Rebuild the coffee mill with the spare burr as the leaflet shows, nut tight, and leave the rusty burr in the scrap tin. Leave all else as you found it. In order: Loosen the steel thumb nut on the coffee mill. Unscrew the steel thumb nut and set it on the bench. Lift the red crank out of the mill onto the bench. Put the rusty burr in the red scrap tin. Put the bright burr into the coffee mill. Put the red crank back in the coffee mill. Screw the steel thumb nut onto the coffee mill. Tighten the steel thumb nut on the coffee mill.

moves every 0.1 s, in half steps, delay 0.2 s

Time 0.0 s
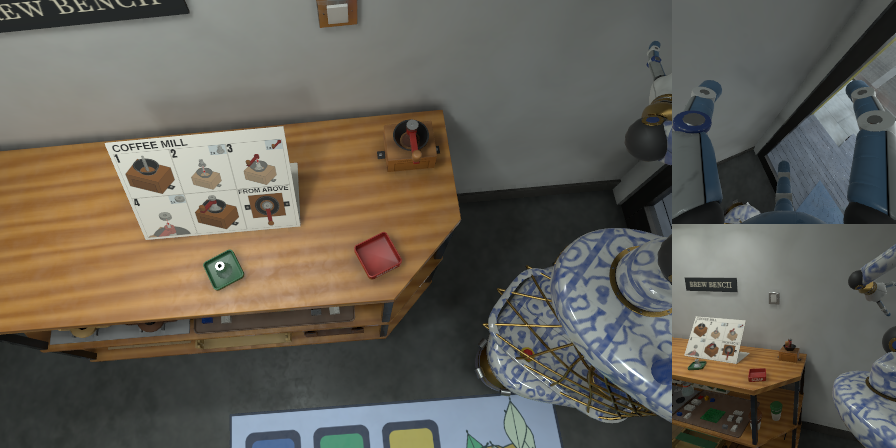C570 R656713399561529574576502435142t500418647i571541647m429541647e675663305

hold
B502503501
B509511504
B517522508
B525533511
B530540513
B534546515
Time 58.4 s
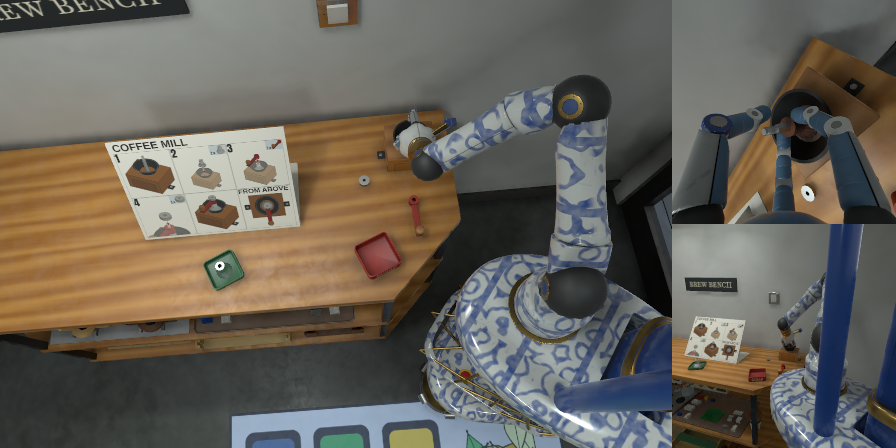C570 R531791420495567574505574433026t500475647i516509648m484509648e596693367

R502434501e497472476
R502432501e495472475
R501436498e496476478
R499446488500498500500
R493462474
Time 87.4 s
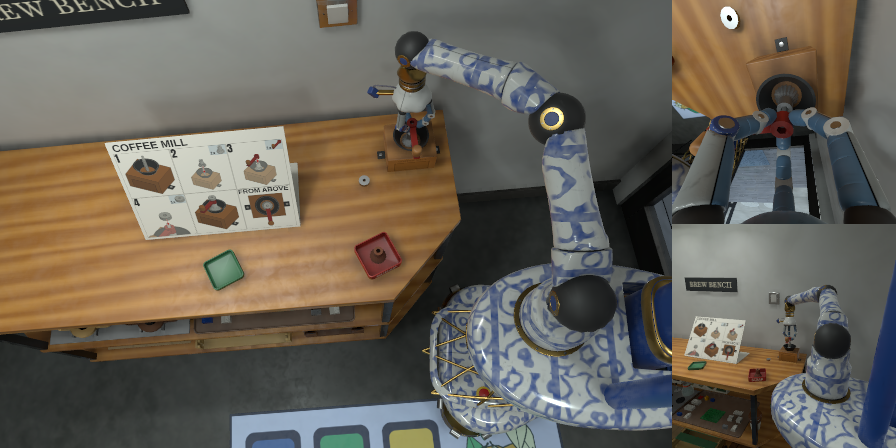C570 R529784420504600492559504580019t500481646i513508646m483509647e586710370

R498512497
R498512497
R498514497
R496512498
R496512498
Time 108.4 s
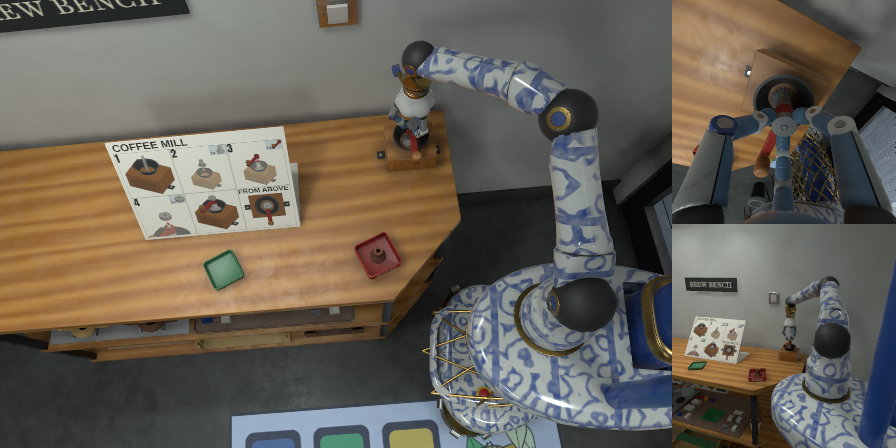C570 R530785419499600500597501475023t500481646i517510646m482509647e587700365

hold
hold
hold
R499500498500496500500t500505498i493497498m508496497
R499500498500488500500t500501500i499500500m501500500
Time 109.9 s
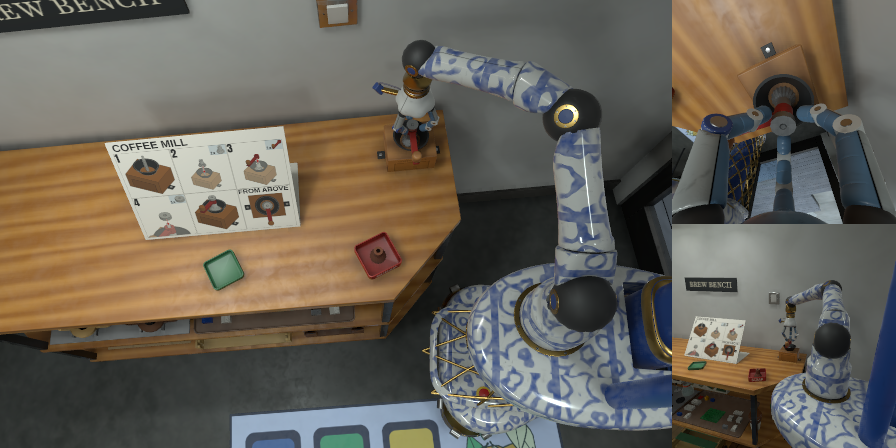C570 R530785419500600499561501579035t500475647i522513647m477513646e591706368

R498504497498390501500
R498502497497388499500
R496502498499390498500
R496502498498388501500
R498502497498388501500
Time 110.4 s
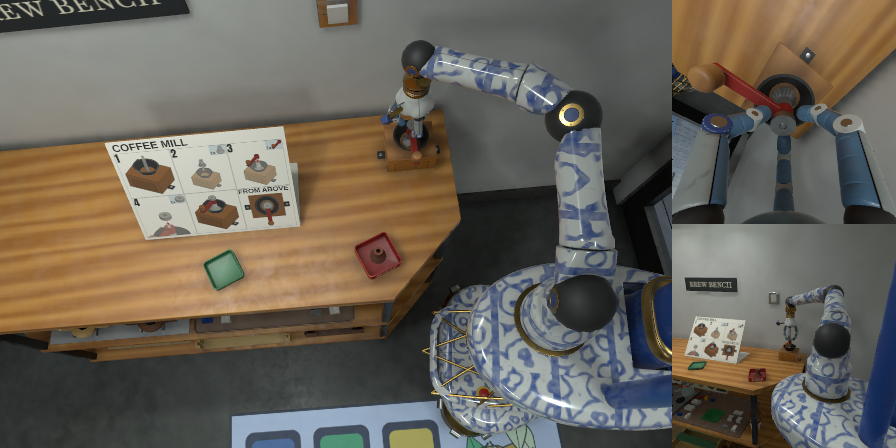C570 R530785419500600500463500593035t500475647i522513647m478513647e594711371

R498502497498388501500
R498502497497390499500
R498504497497390499500
R498502497500390500500
R498502497500388500500
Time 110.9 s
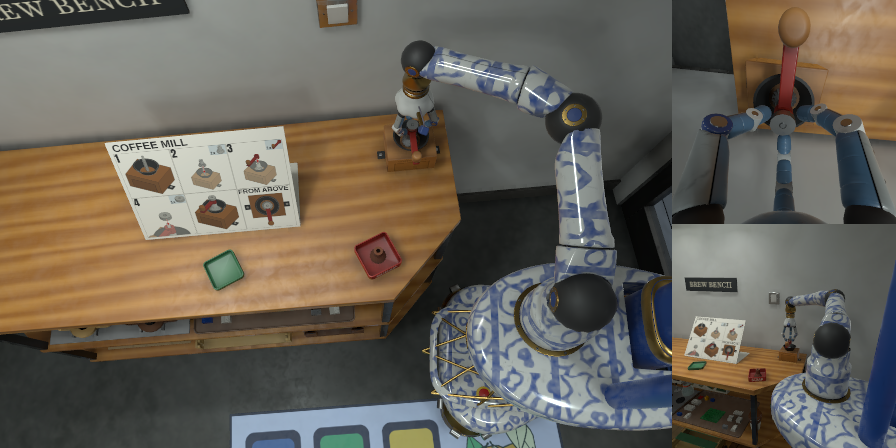C570 R530785419500600499401500515035t500475647i522513647m478513647e596716373

R496502498498388501500
R496502498497390499500e502514503
R498502497497390499500
R498502497498390501500
R499504498498390501500e506508501
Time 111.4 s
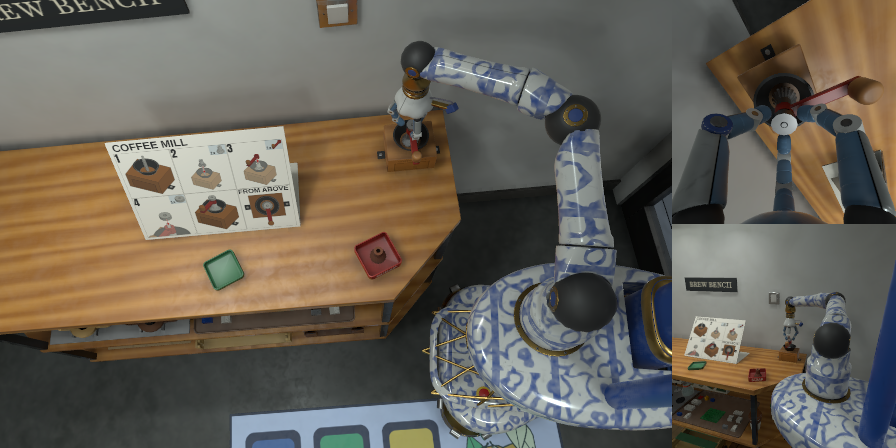C570 R530785419500600500437500422035t500475647i522513647m478513647e597718374

R499502498500388500500
R498500497500390500500e504506502
R498502497498390501500
R498502497498390501500
R498502497498396501500
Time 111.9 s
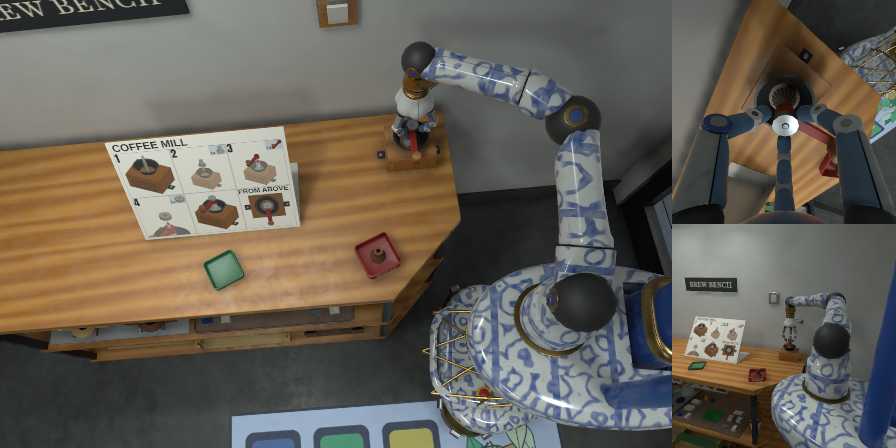C570 R530785419500600500535500406035t500475647i522513647m478513647e597718374

R498502497500436500500
R498502497500476500500
hold
hold
Rt500503500i497498500m502499500
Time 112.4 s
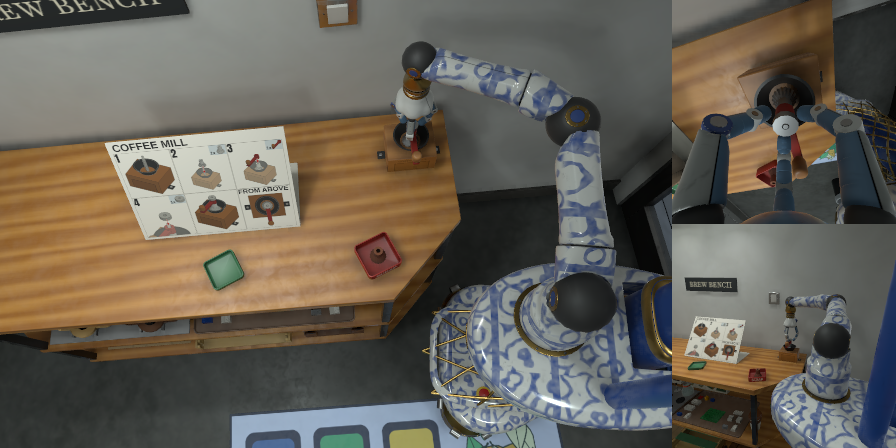C570 R530785419499600500576501435035t500475647i522513647m478513647e598720374

Rt500505500i495497500m504497500
Rt500505500
R496502498500502500500t500505500i498499500m504497500
R496502498t500505500i500500499m504498500
R496502498500506500500t500505500m501500500
R498502497502526499500t500502499i496497498m503498499
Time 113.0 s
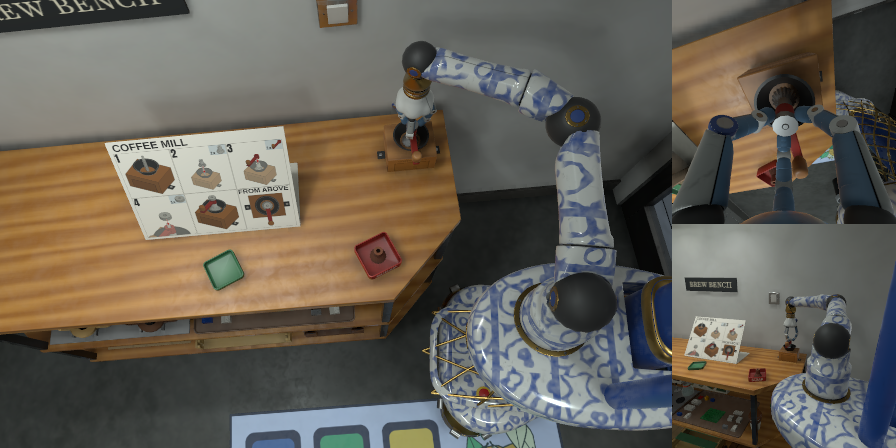C570 R530785419499600500575501434027t500481647i520512647m481511647e598720374

R498502497502548499500t500505497i490494496m507495496
R499502498502574499500t500507496i486492495m511493494
R499502498502594499500t500508496i486494495
R498502497502604499500t500508496m510494495
R498502497502606499500t500509496i485494494m511494495
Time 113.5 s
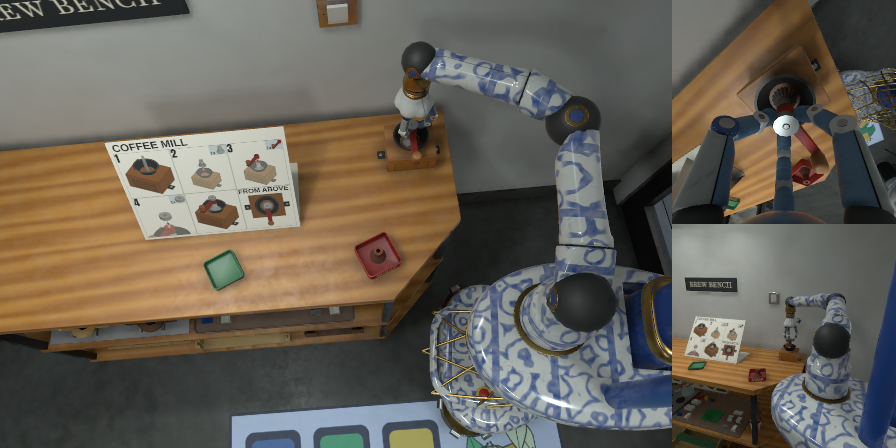C570 R530785419500600500531500405023t500482646i519510647m483510646e597718374

R498500497502606499500t500510495i483493492m512493494
R498500497502604499500
R498502497503604501500t500511495
R497500495503604501500
R497500495502604499500i484494493m512495494
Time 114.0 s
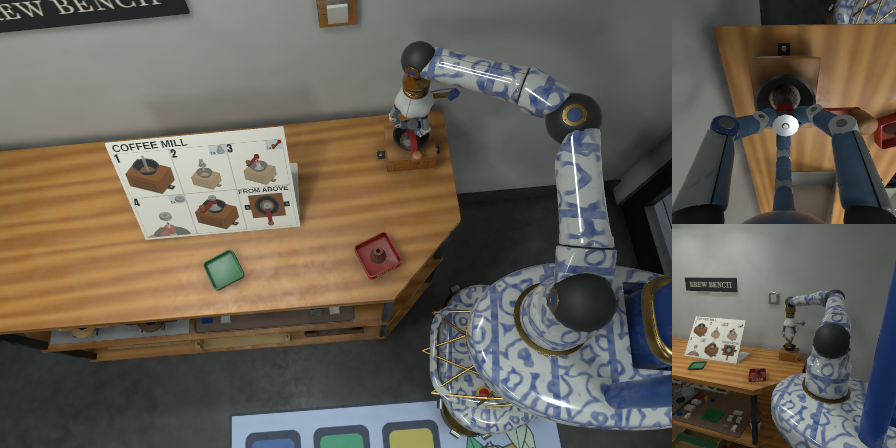C570 R530785420500600500439500421023t500482646i519510646m483509646e596714372

R495500496502604499500
R495500496502604499500
R495500496502604499500
R495500496502606499500
R495500496503606501500
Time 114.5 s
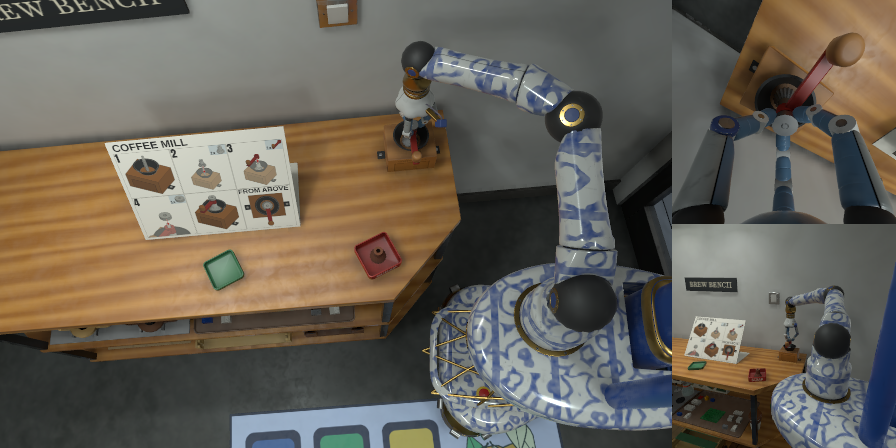C570 R530785419501600500400501506023t500482646i519509646m483508646e593710370

R494500499503604501500
R494500499502604499500
R494500499502604499500
R494500499504604500500
R494500499504604500500
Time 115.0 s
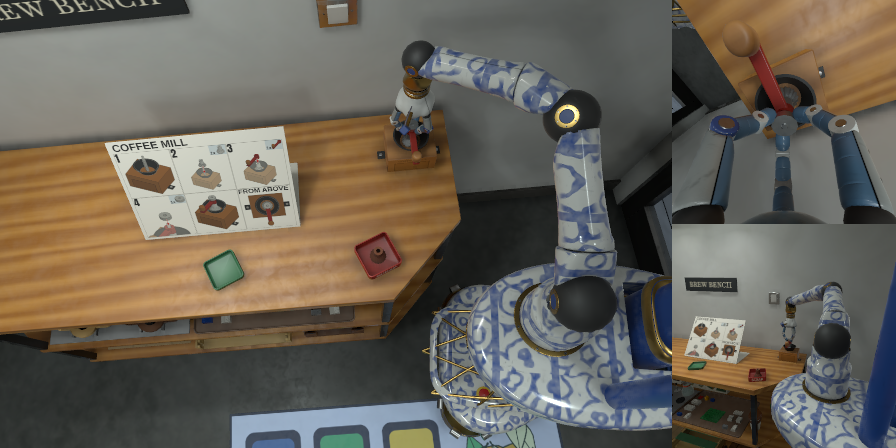C570 R530786419500600499450501587023t500481647i518509646m483508646e591706368

R496500500502606499500e497504502
R496500500502606499500e502510506
R496500500504604500500i486495494m514496495e505514508
R496500500504604500500
R496500500502606499500e504514507
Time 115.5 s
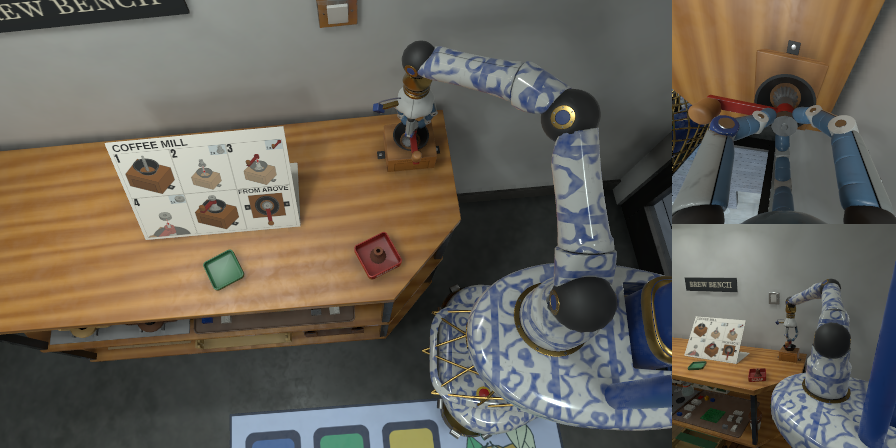C570 R530786419500600499543501590023t500481646i518510646m482508646e589703367

R498500501502606499500i487494494m515496493e506516510
R498502501503604498500e507514507
R498502501503606498500e504512507
R500500500502606499500
R500500500503604501500
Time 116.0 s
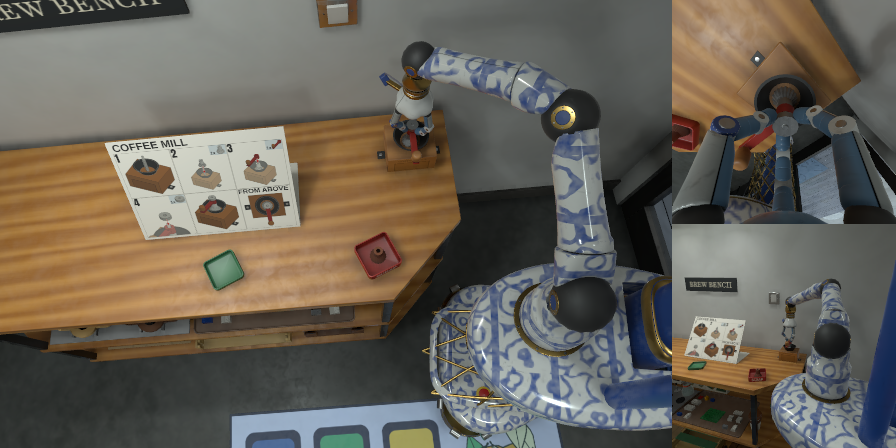C570 R530786419500600499599500514023t500482646i518511646m482509646e589703367

R500500500503598498500
R500500500502560499500
R500500500502522499500
R502500499
hold
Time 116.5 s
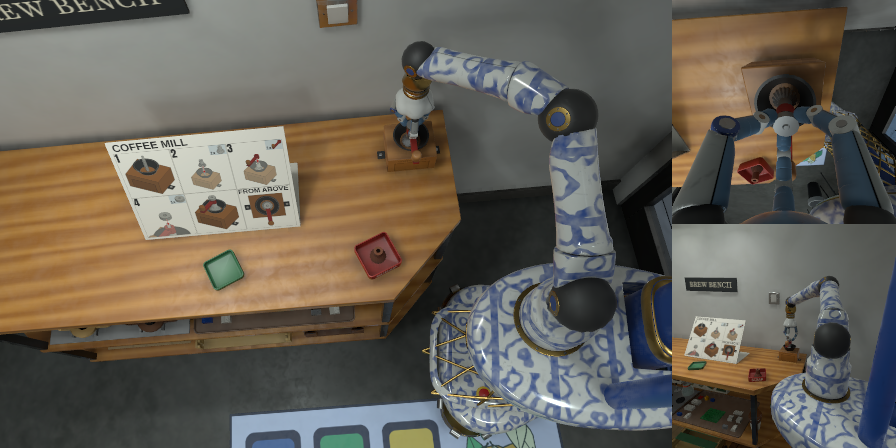C570 R529786419499600500586501450023t500483646i518511647m483510646e587700365

R502500499500498500500t500508496i489494495m511496495
R502500499500494500500t500503499i496498499m504499499
R502500499500488500500t500499500i501500500m499500500
R502500499500468500500t500499500i501501500m499501500
R500502500500444500500t500498500i502501500m499502500
R499502498499420498500t500498499m499502499
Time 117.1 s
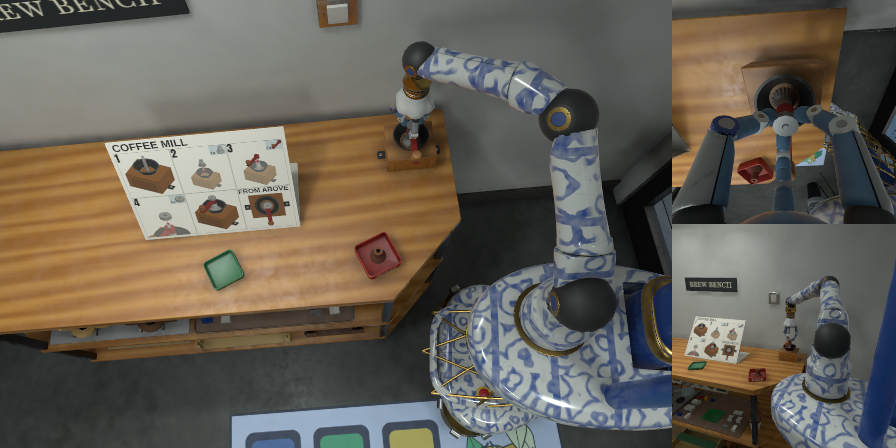C570 R530785419499600500590501455026t500481647i519511647m480509647e588701365

R498504497499404498500t500495499i504502499m498503499
R498504497498398501500t500494500i502501500
R498502497498398501500t500495500m498502500
R499502498498400501500
R498502497497398499500t500500501
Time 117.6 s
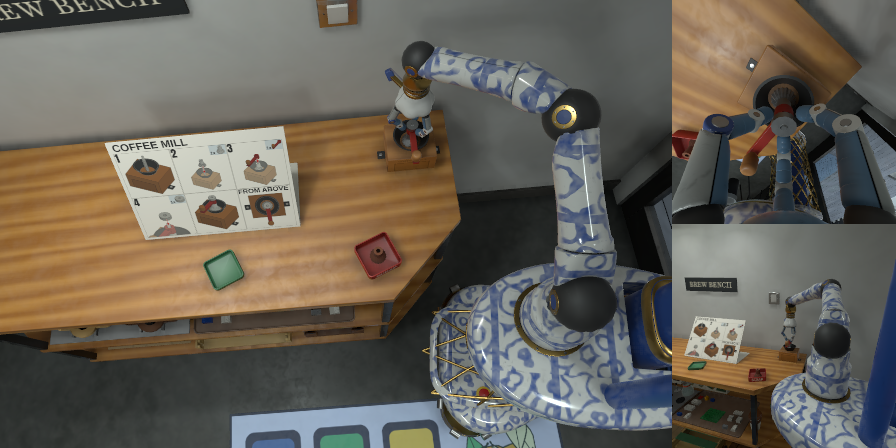C570 R530786419499600500594501534035t500475646i522513647m478513646e591705368

R498502497497400499500
R498502497498398501500t500501500
R496504498498398501500
R496502498498398501500
R496502498498398501500
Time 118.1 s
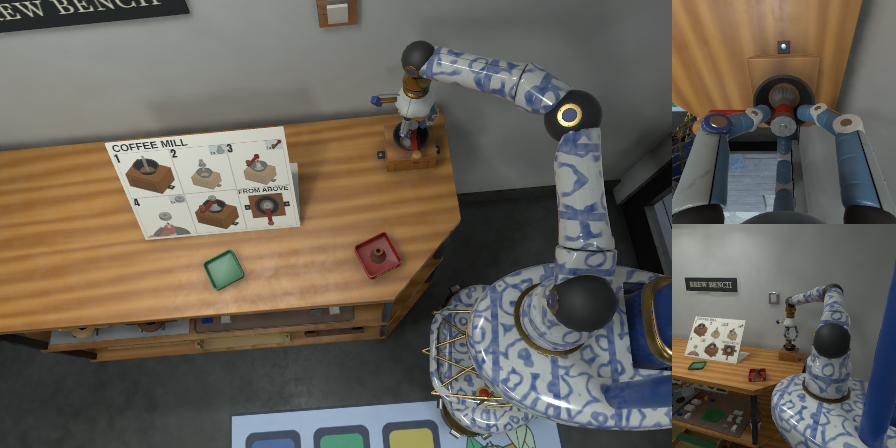C570 R530785419500600499528501596036t500474647i522513647m477513646e594710370

R500502496500400500500
R498504497499400498500
R496502498497398499500
R498502497497398499500
R498502497498404501500
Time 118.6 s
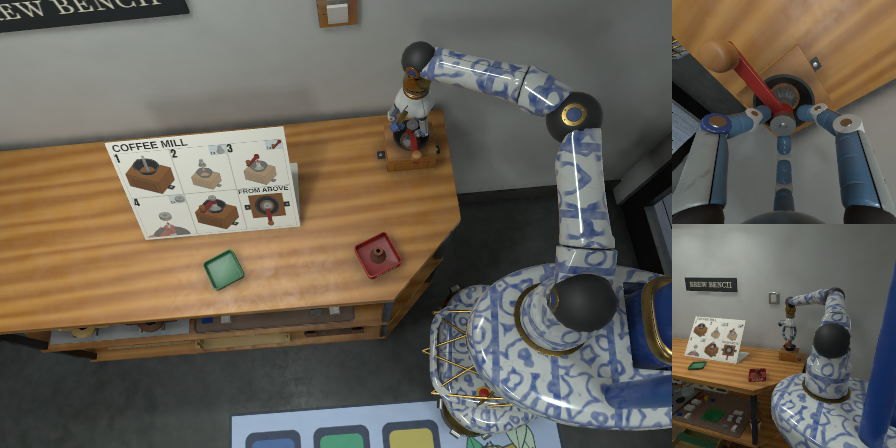C570 R530785419500600500438501579036t500474646i522513647m477513646e595714372

R498502497500440500500
R498504497500480500500
R498502497
hold
Rt500502500i497498499m502499500
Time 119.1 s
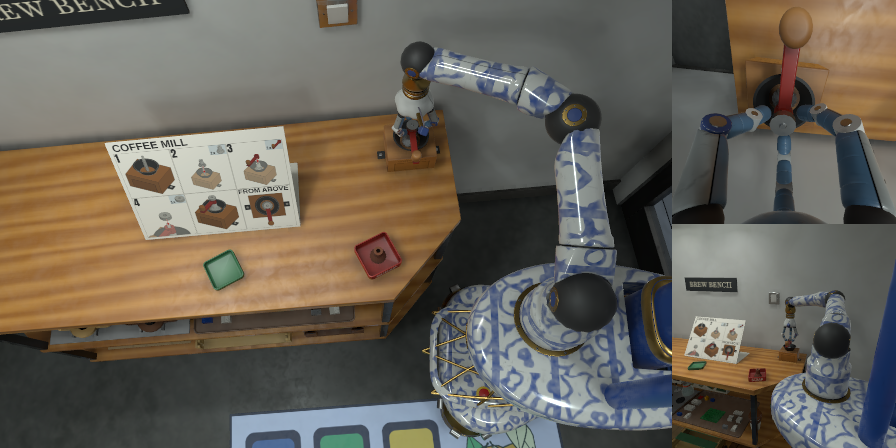C570 R530786419500600500406500534036t500474646i522513647m477513646e596716373

Rt500504500i495497499m503498500
hold
Rt500504500i496498500m503498500
Rt500502500i497498500m504498500
Rt500499500i501500500
R497502499500502500500m504498500
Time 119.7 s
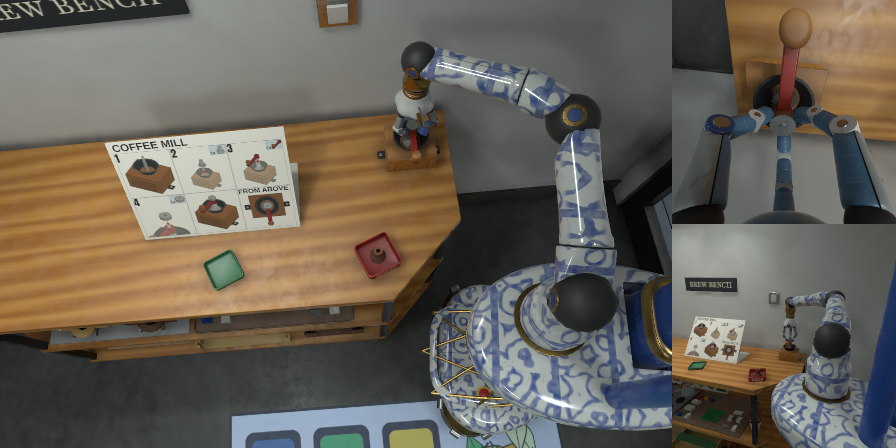C570 R530786419500600500406500535027t500478647i518510646m481511646e596716373

R497502499502510499500t500502500i498499500m500499500
R498502497502522499500t500510496i488493495m510494495
R498502497500536500500t500517493i480489490m517490490
R498502497500546500500t500514494i484491491m515491491
R498500497502552499500t500515493i482490490m517489490
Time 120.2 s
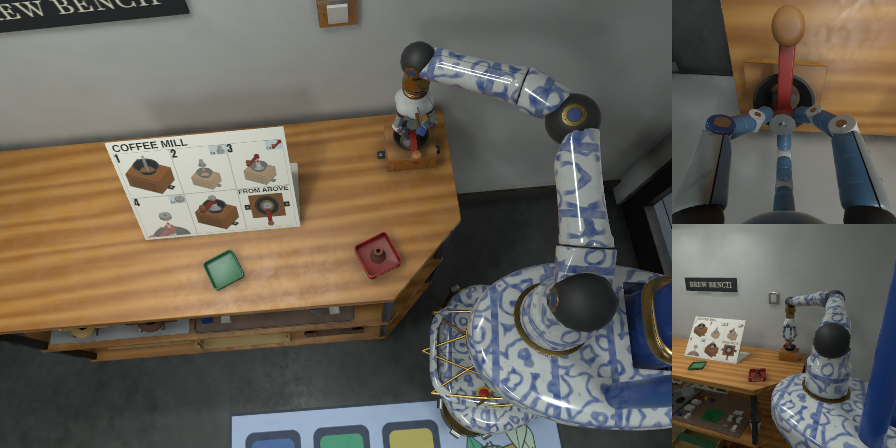C570 R530786419500600500411500545024t500479646i517509646m484510646e596715373

R498500497502554499500t500515493i482489489
R498500497502554499500t500516493i482489489
R498500497502552499500m517488489
R498500497500554500500t500517492i481488488
R498500497501554502500t500518491i480487487m519487487
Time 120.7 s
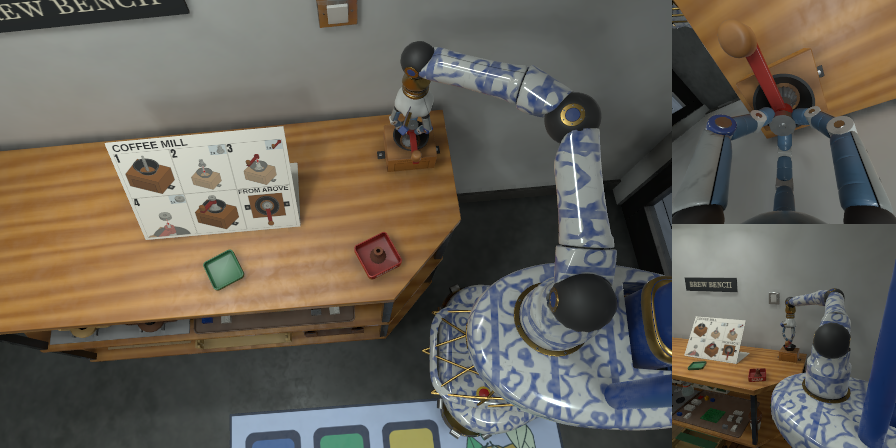C570 R530786420501600500442501582022t500479646i516509646m485510646e595713372

R498500497503554501500i479487487m520487487
R498500497502554499500t500519491i478486486m521486486
R497500495502554499500t500520490i477485485m522485485
R497500495502552499500t500521489i476485484m523485484
R497500495502552499500i477485484
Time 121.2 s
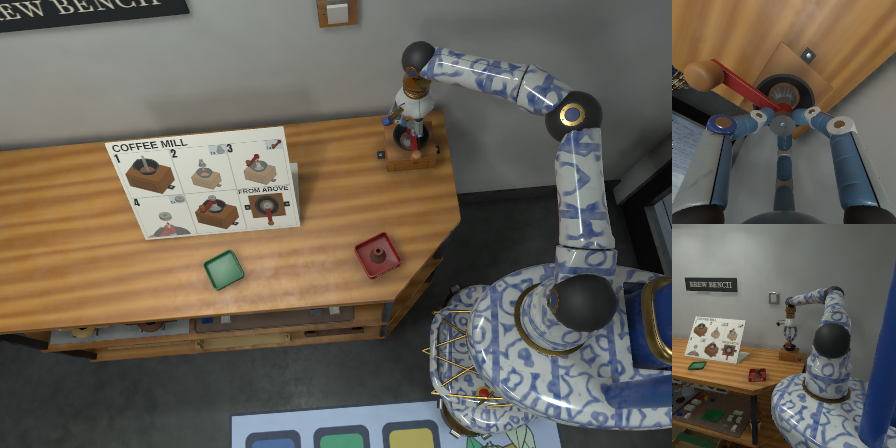C570 R530786420500600499490501599022t500480646i515510646m485510646e594710371

R495500496500554500500m523484484
R496500498500554500500
R495498496502554499500
R495498496503554501500
R495500496503552501500
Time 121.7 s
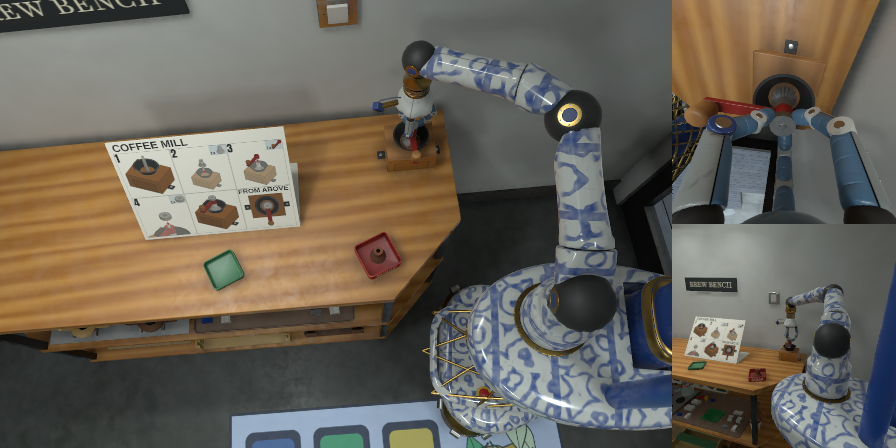C570 R530786419500600499539501592022t500480646i515510646m485510646e592708370

R496498498502554499500
R496498498502554499500
R495498496502554499500
R494498499502550499500i476485484m522482484
R494498499502538499500
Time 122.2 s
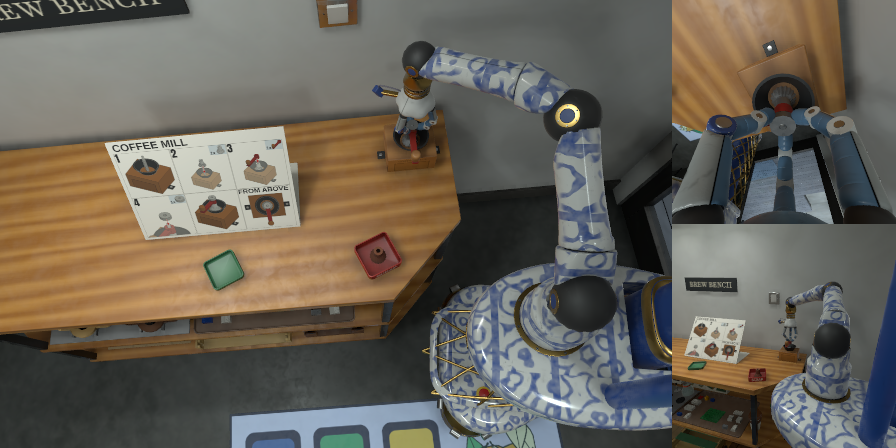C570 R530786419500600499578501562022t500480646i516509646m485511645e591706368

R494498499501526502500
R494498499501520502500i475487484m520480484
R498502497500498500500
hold
hold
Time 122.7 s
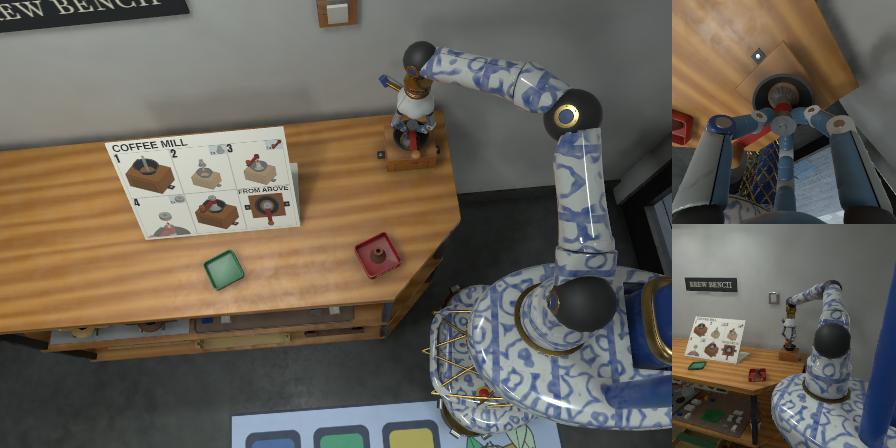C570 R530786419499600499592501539022t500480646i516508646m486512645e591705368

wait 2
Rt500516492i479489488m518485488
Rt500506497i491496496m506493496
Rt500499500i501500500m499500500
R498498497t500499500i501501500m499500500
R498480497t500498500i501501500m499501500
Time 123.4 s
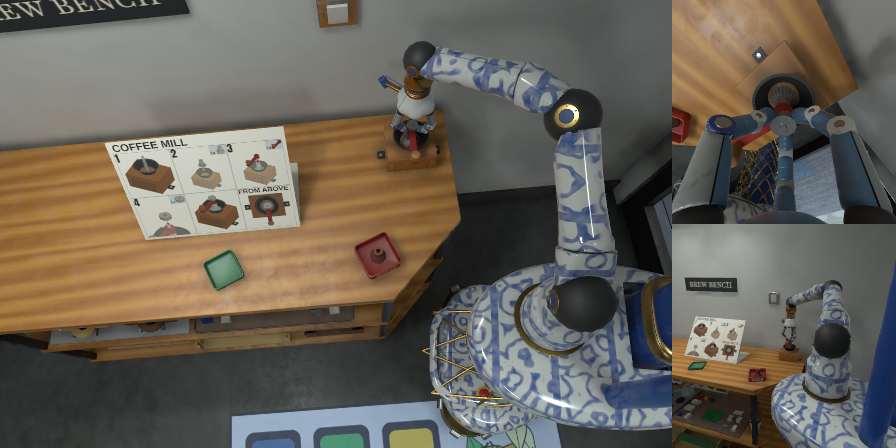C570 R530786419499600499590501543024t500479646i517509646m485512646e591705368

R500456496503500501500t500498500i501501500m498500500
R506430484517500508500t500495500i505503500m495502500
R516414469531500516500t500489500i510506500m489504500
R527414452540500522500t500485500i514508500m485507500
R529424441544500524500t500482500i516510500m482508500
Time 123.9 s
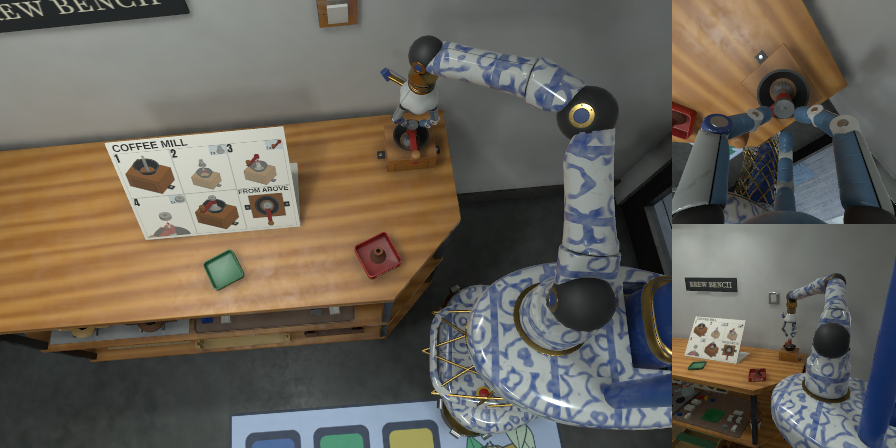C570 R532772416494599512590501543035t500473646i522512646m480514646e598692360

R532434435545500526500t500481500i517510500m482509500
R534440434545500526500t500484500i515509500m484508500
R526456448533500519500t500491500
R515470464520500513500
R510474475515500509500
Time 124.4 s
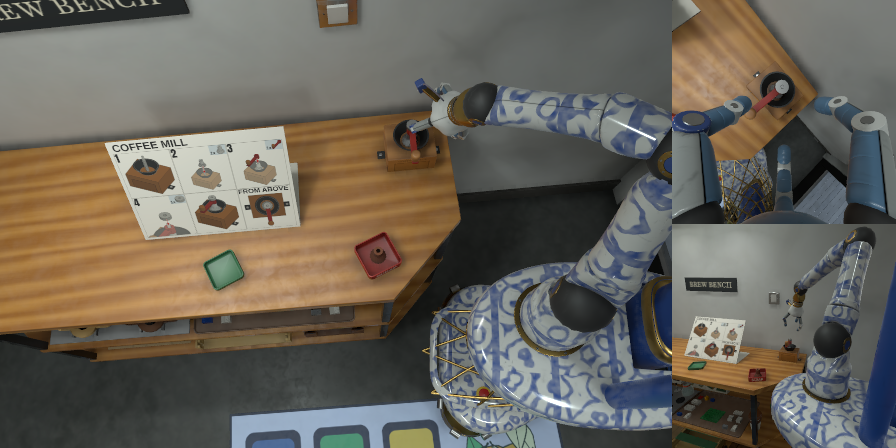C570 R540754402474584548590503544086t500448646i543525647m456525646e609665321

R514468470515500509500
R515468467515500509500
R516470469514500508500
R512472471511500507500
R507482477508500505500
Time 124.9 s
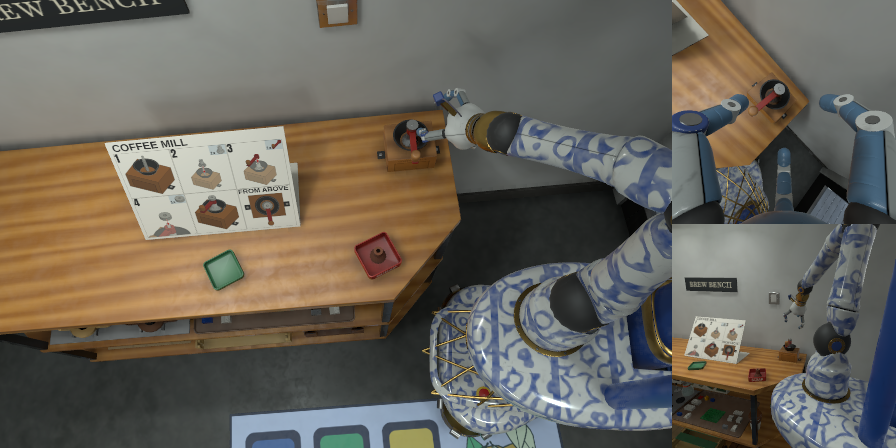C570 R544747396467574559589504544089t500448646i545526647m454526646e609660303

hold
hold
hold
R498502489
hold
hold
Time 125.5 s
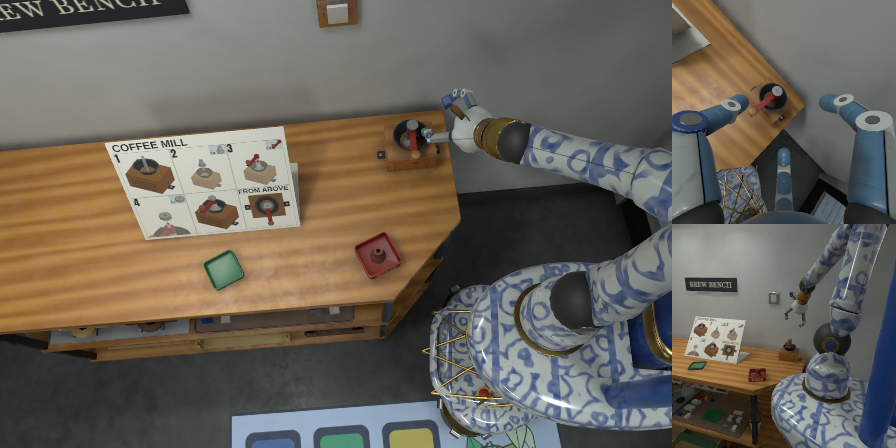C570 R545745394466571561589505545089t500448646i545526647m454526646e612661300

hold
hold
hold
hold
hold
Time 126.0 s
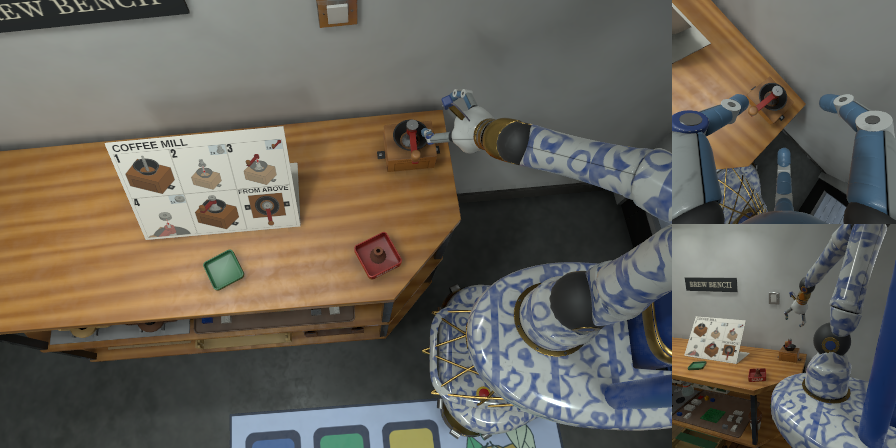C570 R545745394466572561589505545089t500448646i545526647m454526646e612661300

hold
hold
hold
hold
hold
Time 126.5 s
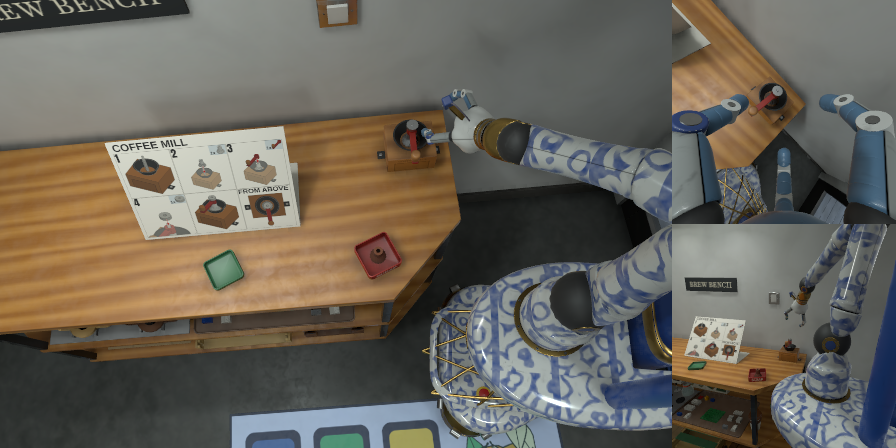C570 R545745394466572561589505545089t500448646i545526647m454526646e612661300

done
